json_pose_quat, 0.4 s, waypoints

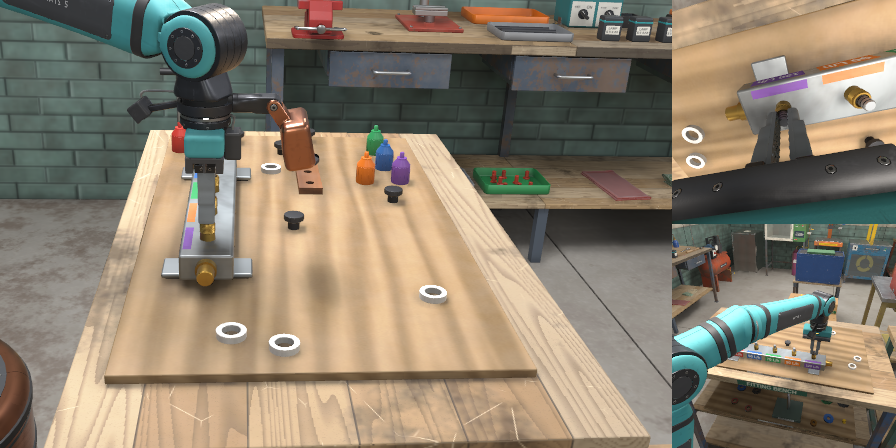R 676 -288 97, 0 0 -100, -7 100 0, 11. Camera 788 -1309 525, 5 92 -40, 100 -4 5
{"arm": {"position": [0.676, -0.288, 0.097], "rotation": [0.000, 0.034, -0.999, -0.002], "gripper": 0.011}}

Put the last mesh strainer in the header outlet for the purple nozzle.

{"arm": {"position": [0.676, -0.288, 0.096], "rotation": [0.002, 0.034, -0.999, -0.001], "gripper": 0.026}}
